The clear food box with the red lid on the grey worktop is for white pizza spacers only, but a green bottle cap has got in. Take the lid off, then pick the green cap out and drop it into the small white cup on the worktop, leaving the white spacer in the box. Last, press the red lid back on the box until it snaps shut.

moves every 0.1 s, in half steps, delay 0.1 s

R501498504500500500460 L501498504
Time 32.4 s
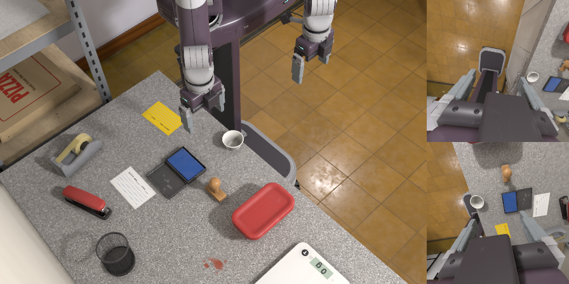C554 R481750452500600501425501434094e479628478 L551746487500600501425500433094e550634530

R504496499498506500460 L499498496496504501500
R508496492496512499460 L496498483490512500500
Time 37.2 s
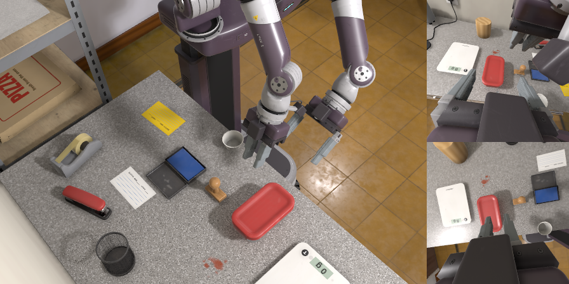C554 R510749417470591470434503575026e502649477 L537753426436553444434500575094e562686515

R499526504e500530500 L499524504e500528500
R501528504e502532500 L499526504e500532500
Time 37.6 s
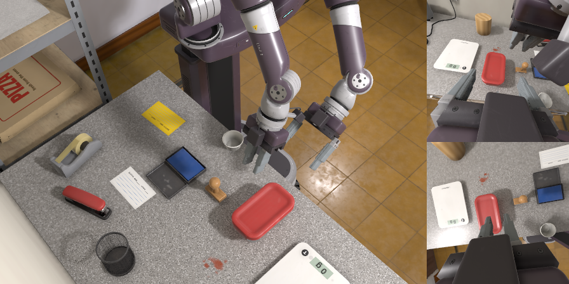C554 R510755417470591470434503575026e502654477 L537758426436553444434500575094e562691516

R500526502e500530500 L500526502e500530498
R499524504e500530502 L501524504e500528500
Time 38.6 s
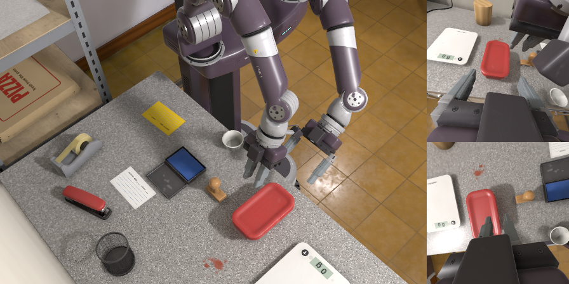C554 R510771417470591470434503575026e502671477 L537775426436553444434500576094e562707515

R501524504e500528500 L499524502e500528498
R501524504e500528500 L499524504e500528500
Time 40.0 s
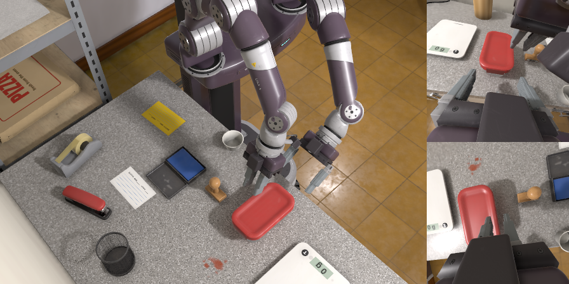C554 R510781417470591470434503575026e501681477 L536789424434549443435500576094e562725514

L482556478486498518500
L475546475487498516500
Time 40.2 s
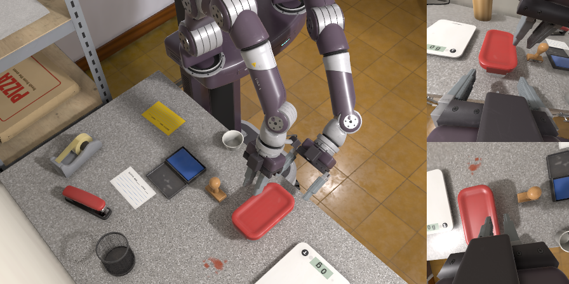C554 R510781417470591470434503575026e501681477 L535793422432544442435500576094e563730513

L470530472490498509500
L467514473
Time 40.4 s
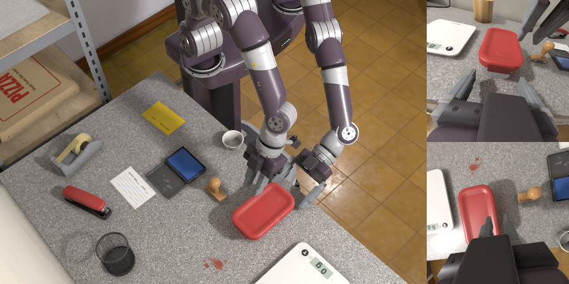C554 R510781417470591470434503575026e501681477 L531800418429537439435499576094e561742510

L467504475497498503500
L469500475
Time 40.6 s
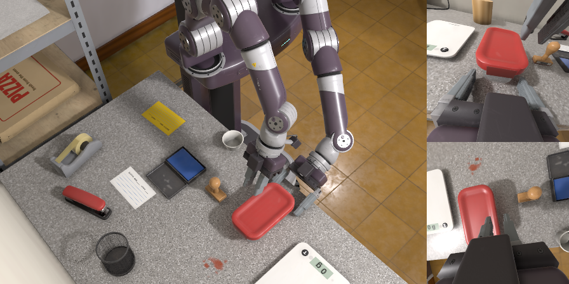C554 R510781417470591470434503575026e501681477 L529801416429535439434500576094e560744510

L474498480
hold
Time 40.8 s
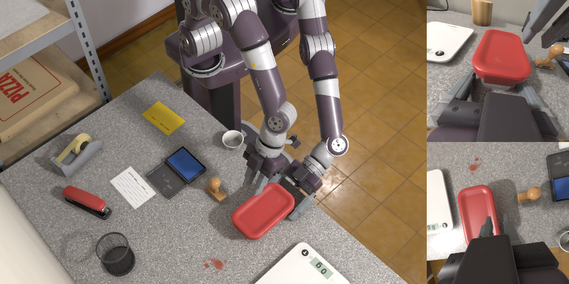C554 R510781417470591470434503575026e501681477 L525802413429534438434500575094e558747508

hold
L500496502
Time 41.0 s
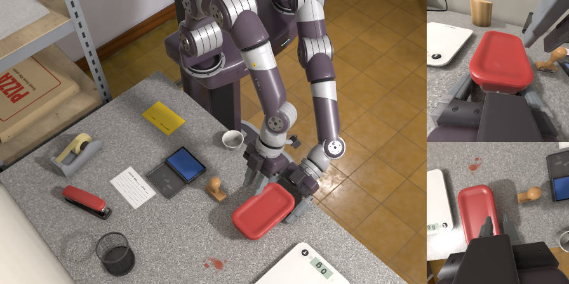C554 R510781417470591470434503575026e501681477 L524802412429534438434500575094e557748508

L500496502500500500460
L500498502500500500460
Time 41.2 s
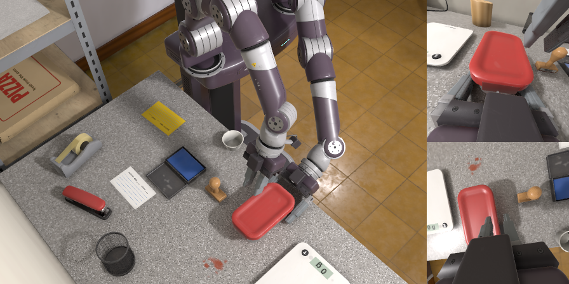C554 R510781417470591470434503575026e501681477 L524801411429534438434500575088e557748508

L500498502500500500490
L499498504500500500490
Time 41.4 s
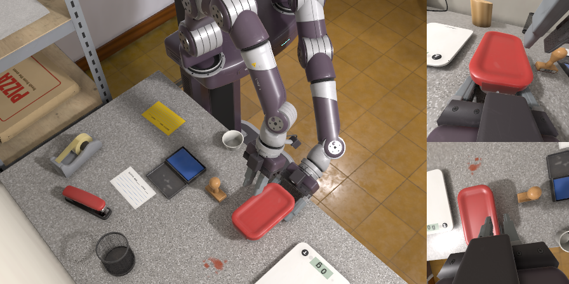C554 R510781417470591470434503575026e501681477 L524801411429534438434500575077e557748508

L499498504500500500490
hold
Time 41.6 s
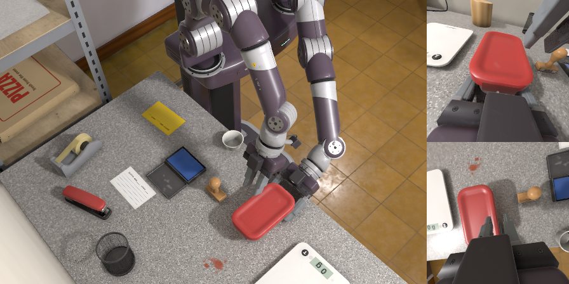C554 R510781417470591470434503575026e501681477 L524801411429534438434500575076e557748508

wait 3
R500508494
R501520485
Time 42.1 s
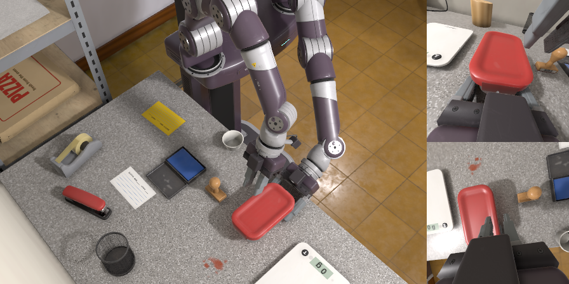C554 R510781417470591470434503575026e501681477 L524801411429534438434500575076e557748508

R499520486
R499516494
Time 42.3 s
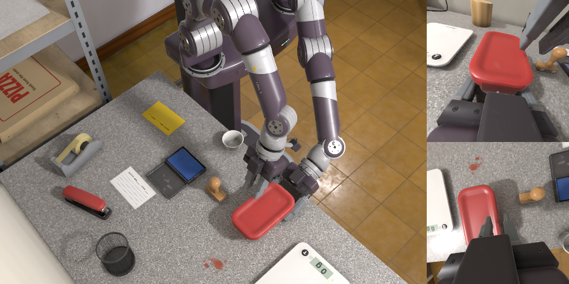C554 R510783415470591470434503575026e502683475 L523801411429534438434500575076e557748508

R500512500
R500510502
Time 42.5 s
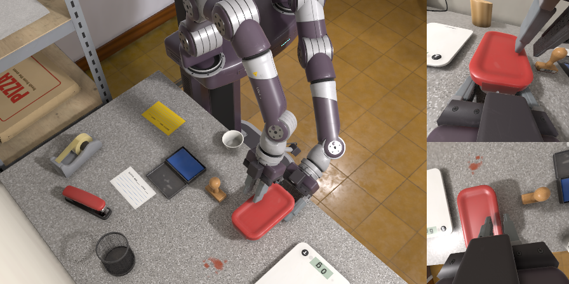C554 R510785414470591470434503575026e502685474 L524801411429534438434500575076e557748508

R500504502
hold
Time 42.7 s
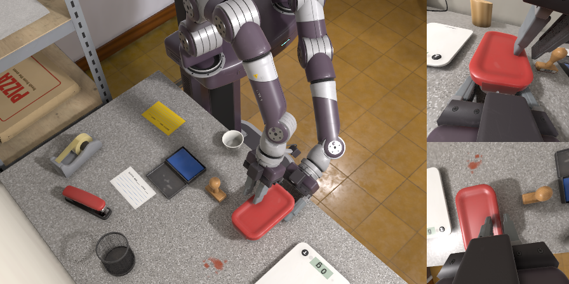C554 R510787414470591470434503575026e503685473 L524801411429534438434500575076e557748508

hold
R500502502500500500474
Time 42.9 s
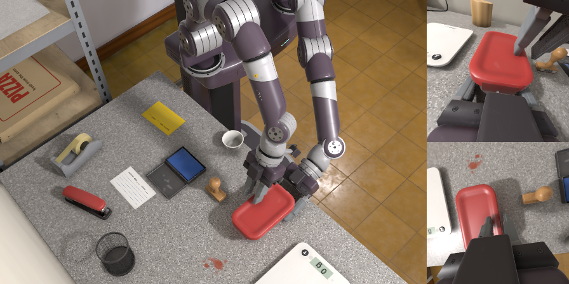C554 R510787414470591470434503575026e503685473 L524801411429534438434500575076e557748508

hold
hold
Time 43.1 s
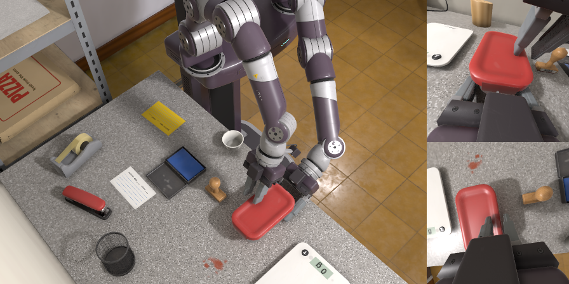C554 R511786414470591470434504575013e503685473 L523801411429534438434500575076e557748508

hold
R499500504
R499496504
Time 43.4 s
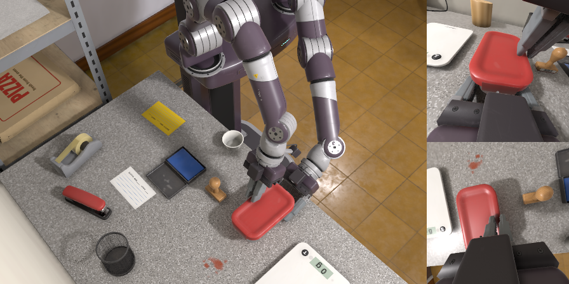C554 R510786414470591470434503575011e503685473 L523801411429534438434500575076e557748508

R499490502
R499484502
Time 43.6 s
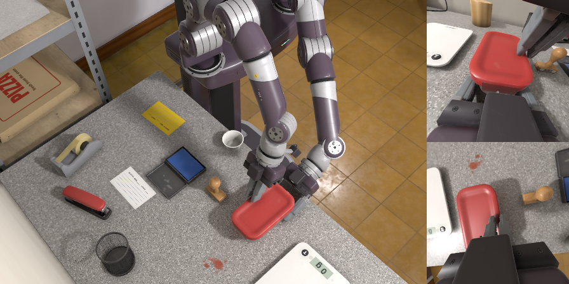C554 R510786414470591470435503576011e503685473 L523801411429534438434499575076e557748508

R499476504
R499474504
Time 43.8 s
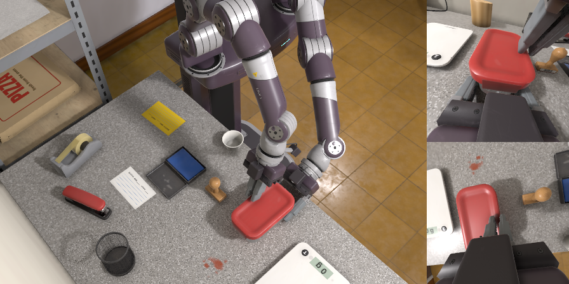C554 R510785414470591470434503575011e502685474 L523801411429534438434500575076e557748508

R500466502
R500454502
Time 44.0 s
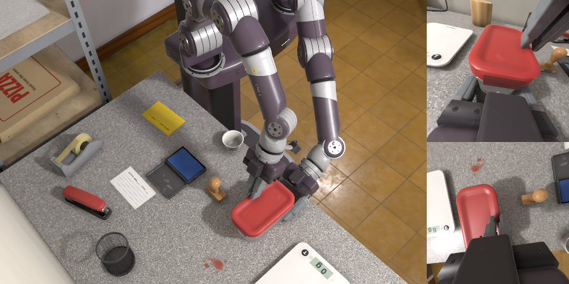C554 R510782414470591470434503575011e502683475 L523801411429534438434500575076e557748508

R500452502
R500460502
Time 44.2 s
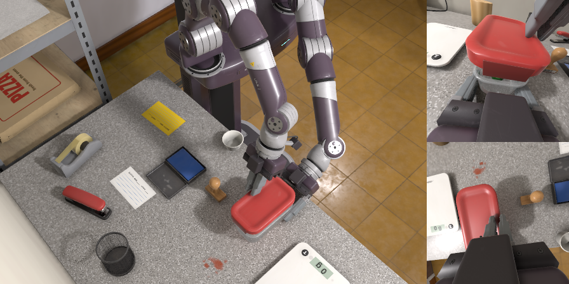C554 R510776414470591470434503575011e501681477 L523801411429534438434500575076e557748508

R500474502
hold
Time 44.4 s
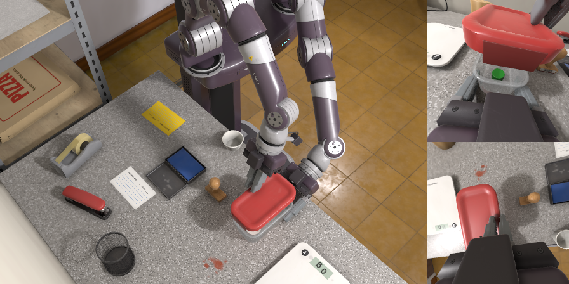C554 R510773414470591470434503575011e500679478 L523801411429534438434500575076e557748508

R500496502498500500500
hold
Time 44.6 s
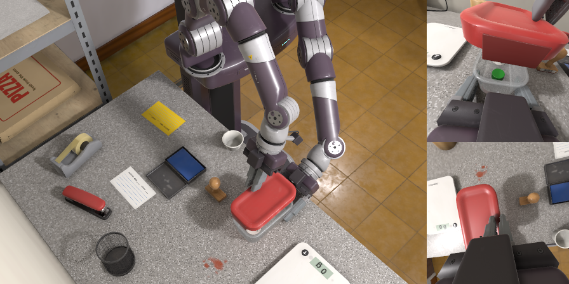C554 R510772414470591470434503575011e500678478 L523801411429534438434500575076e557748508

R499498504
R484498504
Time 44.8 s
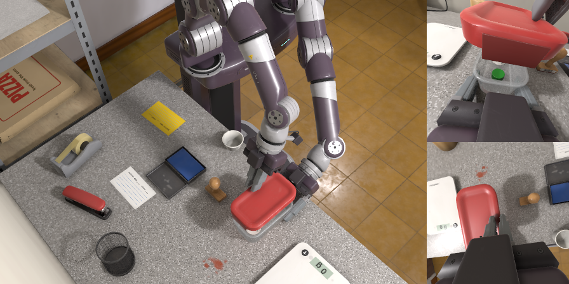C554 R510772414470590470434504575011e500678479 L524801411429534438434500575076e557748508

R458498504
R429498505
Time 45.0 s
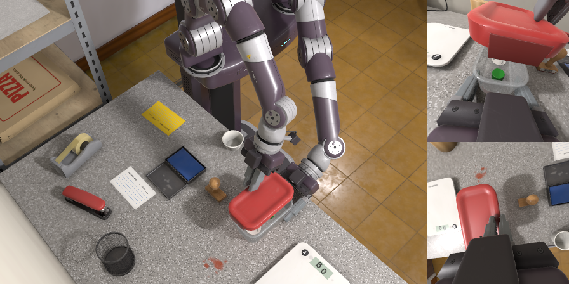C554 R508772414470591470434504575011e499678479 L524801411429534438434500575076e557748508

R409498506
R399498507500500500500
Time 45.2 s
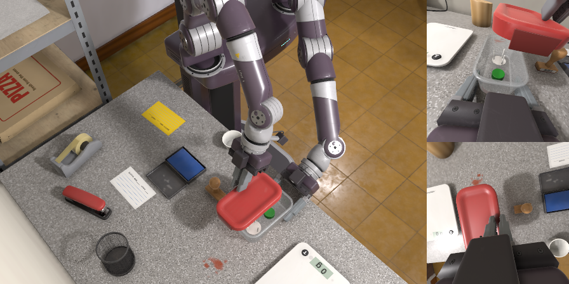C554 R496772414471591470434504575011e492675480 L524801411429534438434500575076e557748508

R395498508
R395498508
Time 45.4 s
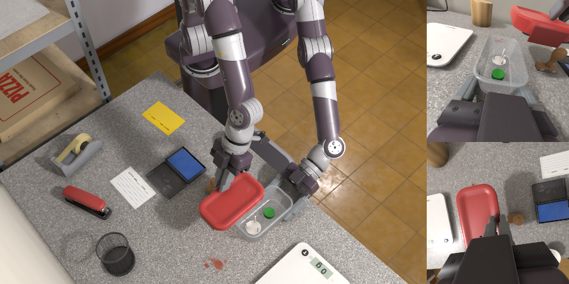C554 R484773414471591470434504575011e487674482 L524801411429534438434500575076e557748508

R397498507
R401506506
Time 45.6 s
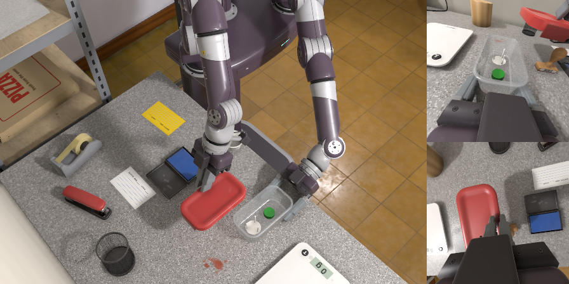C554 R473773414471591470434504575011e482673482 L524801411429534438434500575076e557748508

R404520505500500500500
R427542506
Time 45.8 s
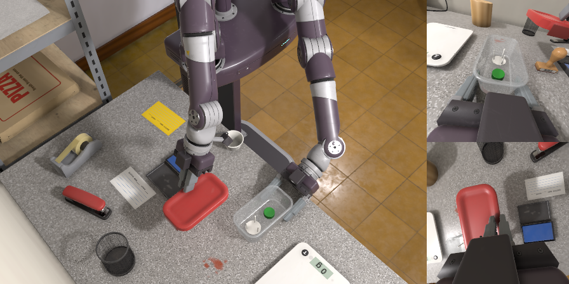C554 R465774415472591470434504575011e480673482 L524801411429534438434500575076e557748508

R460566506500500502500
R486576503
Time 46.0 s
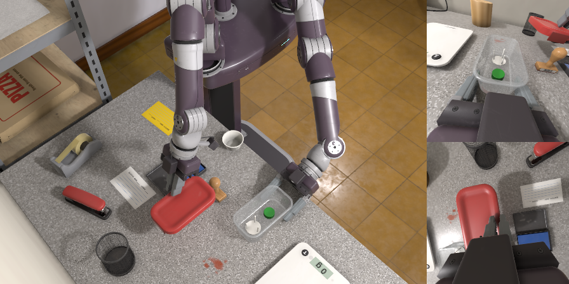C554 R458780415472591471434504575011e476675480 L523801411429534438434500575076e557748508

R499570502500500500500
R501554504
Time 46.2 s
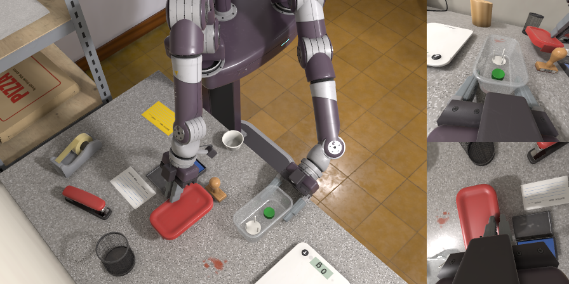C554 R457791415471591471434503575011e475683474 L524801411429534438434500575076e557748508

R501538506
R501522504498500500513
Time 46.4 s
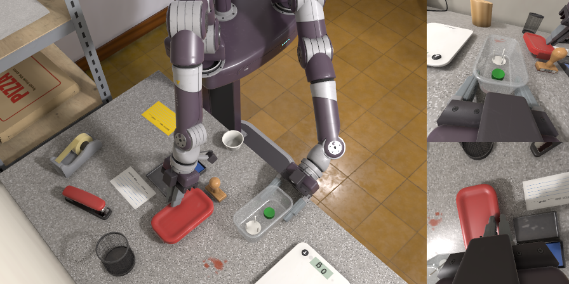C554 R456796415471591471434503575011e475687473 L524801411429534438434500575076e557748508

hold
hold
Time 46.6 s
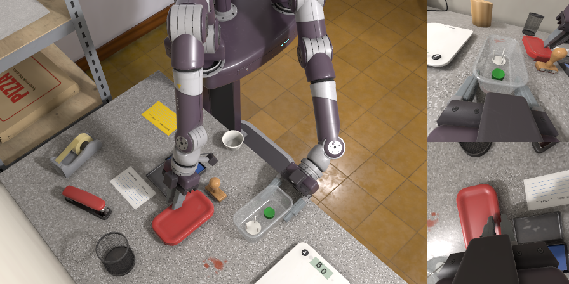C554 R456797415471591471434503575024e475688473 L524801411429534438434500575076e557748508

hold
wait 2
R500472502500500500517
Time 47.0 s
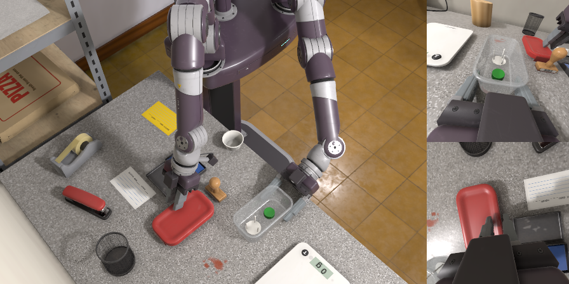C554 R456797415471591471434503575024e475688473 L524801411429534438434500575076e557748508

R504446501500498500500
R518434500502488500500
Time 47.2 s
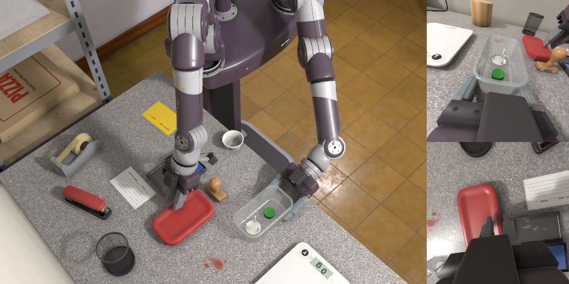C554 R456794415471591471434503575033e475686473 L524801411429534438434500575076e557748508

R533436498506478500500
R544460495508472500500
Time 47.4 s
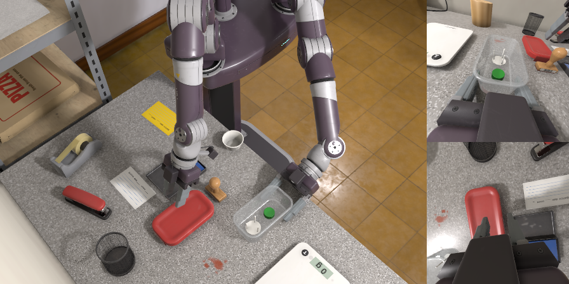C554 R458787414472591470431503573041e475681476 L523801411429534438434500575076e557748508

R552488495508468500500
R554500495508466500500
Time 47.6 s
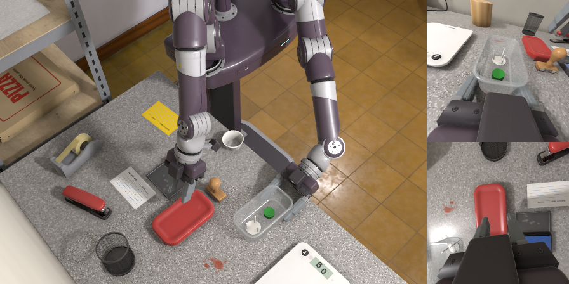C554 R463782414475592470424501565041e477677477 L523801411429534438434500575076e557748508

R555500497508466500500
R555500497508464500500
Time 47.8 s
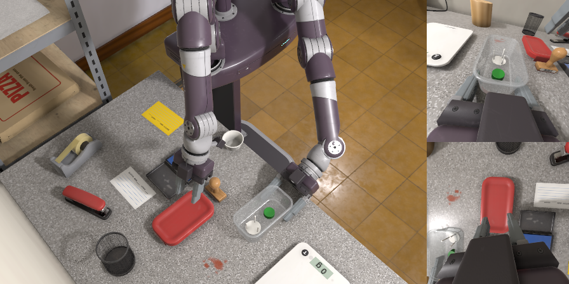C554 R469783413479593470416499555041e479676476 L523801411429534438434500575076e557748508

R553500497508464498500
R553500497508466498500
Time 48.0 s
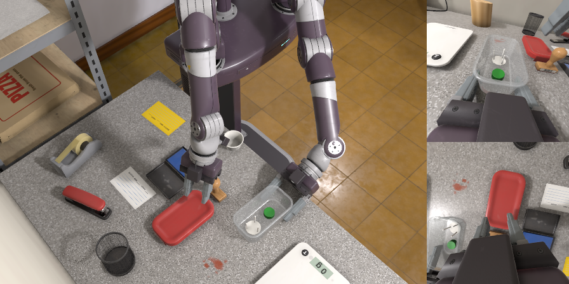C554 R475783412483594471410497542041e481676475 L523801411429534438434500575076e557748508

R553500497508466500500
R553500497508466500500
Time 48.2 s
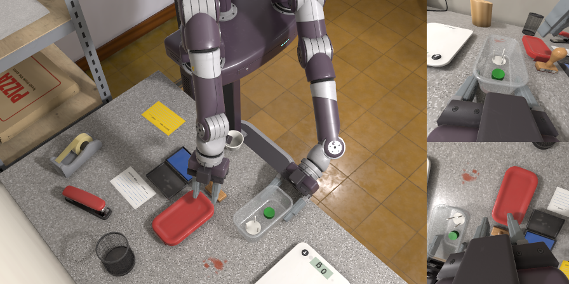C554 R481783412487595472405496530041e483675473 L523801411429534438434500575076e557748508

R555500497508466498500
R553500497508466498500
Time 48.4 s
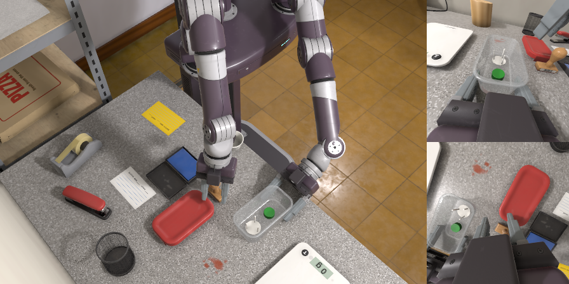C554 R487783411490596474402495517041e485676472 L523801411429534438434500575076e557748508

R551500498508466500500
R553500497508466500500
